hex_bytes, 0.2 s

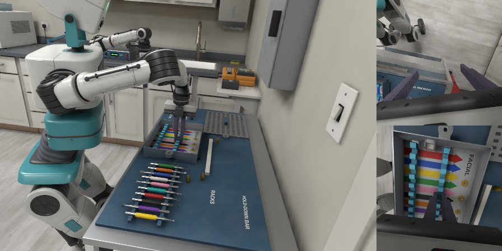R -5 500 939, 0 100 -1, 99 0 -14, 13. L -222 374 1357, 0 100 0, -22 0 98, 128. Base. Camera 533, 3 42 91, 100 -7 0

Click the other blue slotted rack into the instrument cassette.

8058017F37F5806800FF4800800800800800800000800800800
